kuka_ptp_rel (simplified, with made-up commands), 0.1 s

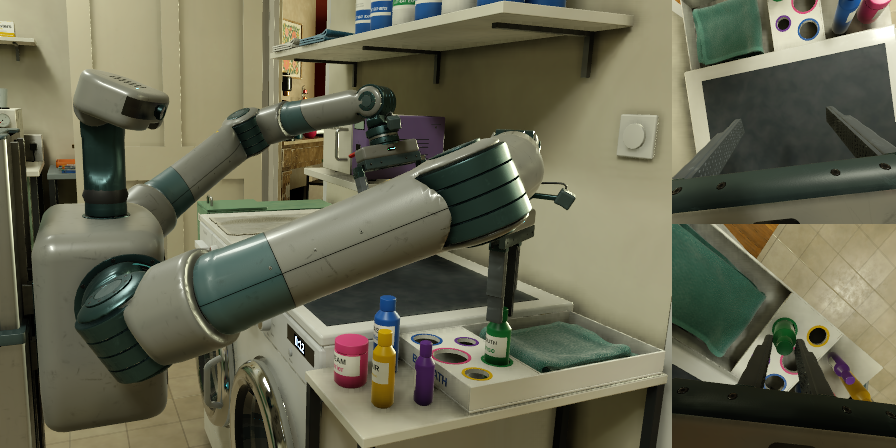R joints 121 33 -108 86 -65 92 -71, 643 -213 128, 0 -1 -100, -86 -51 1, 35. L joints 123 33 -99 88 120 -82 -36, 640 119 216, 14 -29 -94, -99 -1 -15, 128. Torso joints 457. Base. Camera 23 -977 452, 38 90 -19, 92 -39 3

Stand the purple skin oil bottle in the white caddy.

R: PTP_REL {A1 1.24, A2 -0.35, A3 -0.08, A4 -0.95, A5 1.01, A6 1.01, A7 -0.56}
